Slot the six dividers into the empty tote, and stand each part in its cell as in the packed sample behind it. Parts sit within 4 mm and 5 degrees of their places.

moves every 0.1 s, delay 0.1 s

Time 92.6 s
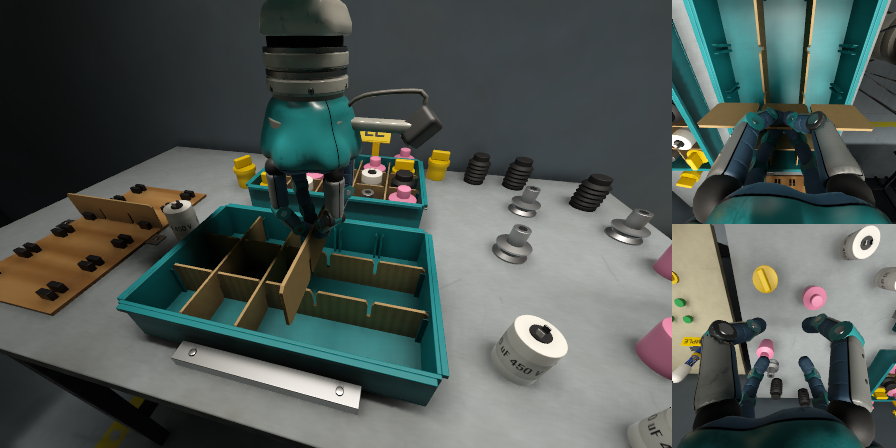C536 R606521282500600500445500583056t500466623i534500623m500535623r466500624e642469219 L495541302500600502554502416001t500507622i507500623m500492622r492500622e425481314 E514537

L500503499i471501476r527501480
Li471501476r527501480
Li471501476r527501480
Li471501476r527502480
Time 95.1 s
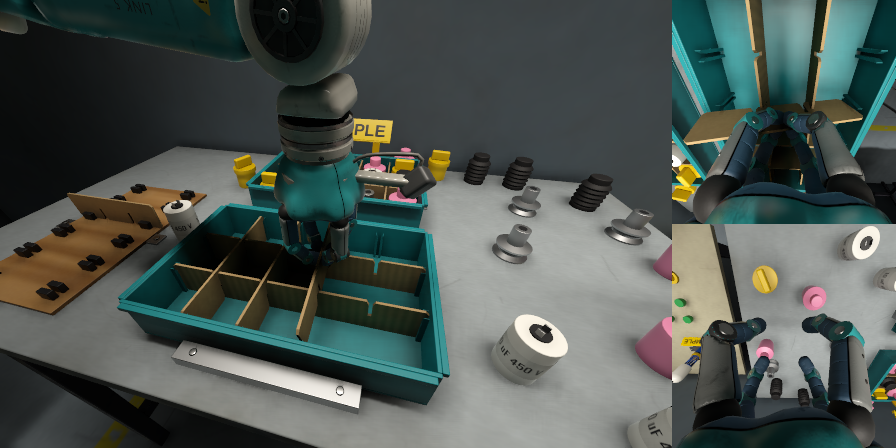C536 R606521283500600500445500583056t500466623i534500623m500535623r466500624e642469220 L496551303500600505554504416001t500506622i507500622m500492622r492500622e426486314 E514537

L499500499
L499499499
L499498499
L499490499
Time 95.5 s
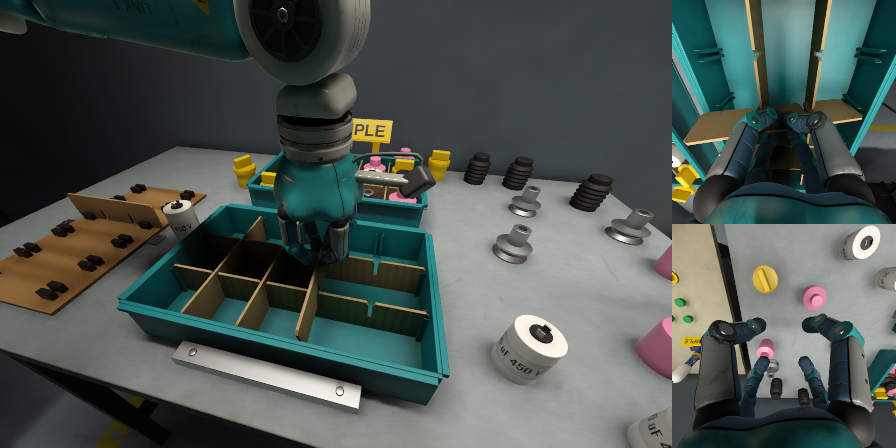C536 R606521282500600500445500583056t500466623i534500623m500535623r466500624e642469220 L496551303500600504554504416001t500506622i507500622m500492622r492500622e426486313 E514537

L500480499
L500472499
L500468499
L500473500
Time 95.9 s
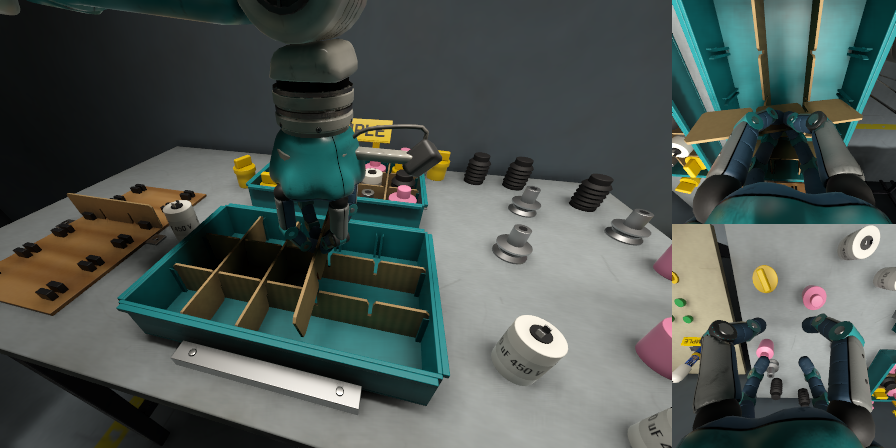C536 R606521282500600500445500583056t500466623i534500623m500535623r466500624e642469219 L496544303500600504554503416001t500506622i507500622m500492622r492500622e425482314 E514537

L500481500
L500489499
L500494499
hold
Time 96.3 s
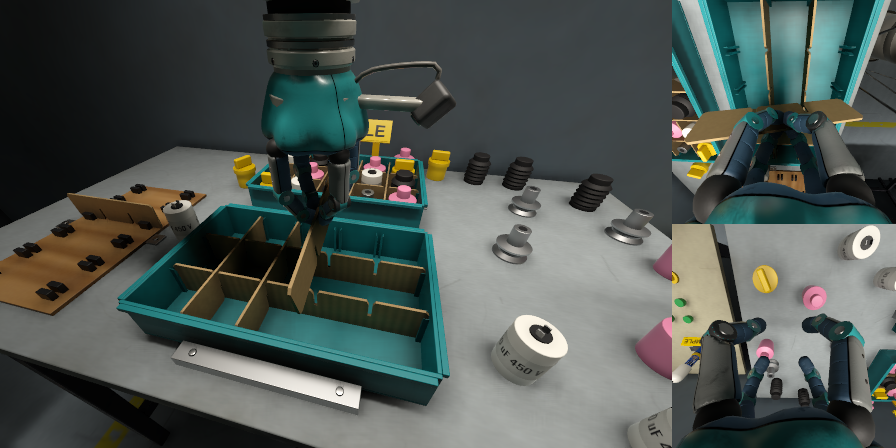C536 R606521282500600500445500583056t500466623i534500623m500535623r466500624e642469219 L496536303500600504554503416001t500506622i507500622m500492622r492500622e425477315 E514537

hold
hold
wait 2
L500503499495500501500
L499507500491500503500
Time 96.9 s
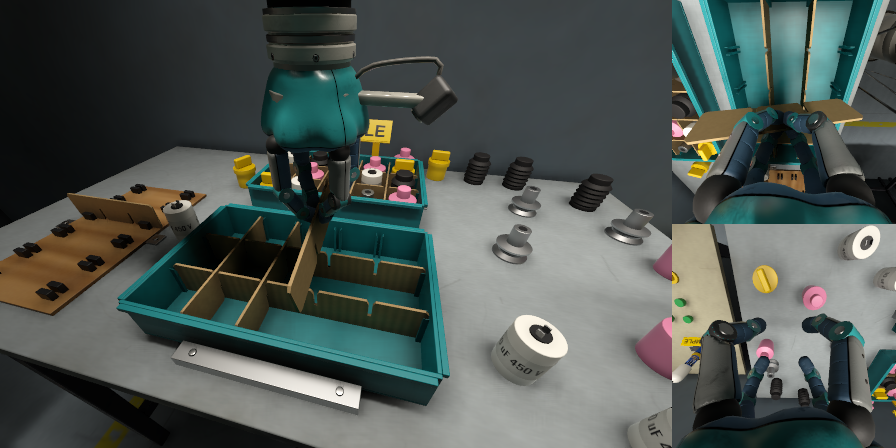C536 R606521282500600500445500583056t500466623i534500623m500535623r466500624e642469220 L496536303500600503554503416001t500506622i507500622m500492622r492500622e425477315 E514537

L499509500489500503500
L500509500489500503500
L500510499490500503500
L499510499493500502500
